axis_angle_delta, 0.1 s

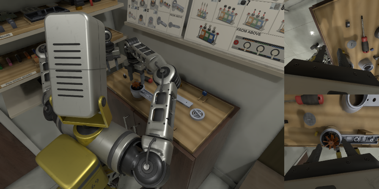R 447 129 138, 0 0 -100, 0 -100 0, 67. L 453 306 159, 0 0 -100, 71 -70 0, 38. Base. Camera -109 -346 683, 58 47 -67, 56 -82 -9

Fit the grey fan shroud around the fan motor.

right position: 1.1 -2.1 0.8; rotation: 0.25 -0.97 -0.01 0.8; gripper: 3.5
left position: 2.7 -1.2 -0.9; rotation: 0.27 -0.32 -0.91 5.7; gripper: 7.8
base: 0.0 0.0 0.0
